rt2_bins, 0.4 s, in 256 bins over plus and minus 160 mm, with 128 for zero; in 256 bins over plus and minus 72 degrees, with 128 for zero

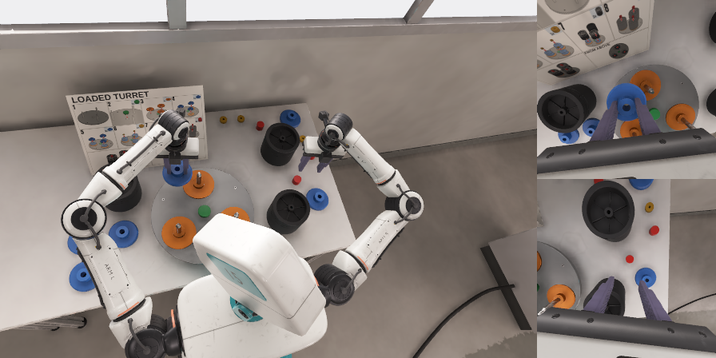R 441 -345 204, 0 0 -100, -25 -97 0, 57. L 523 97 187, 0 0 -100, -20 -98 0, 39. Base. Camera 32 146 1196, 35 -30 -89, -28 -94 20

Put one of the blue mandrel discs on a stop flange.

0 128 128 128 128 128 128 142 126 78 127 128 128 128 198 128 128 128
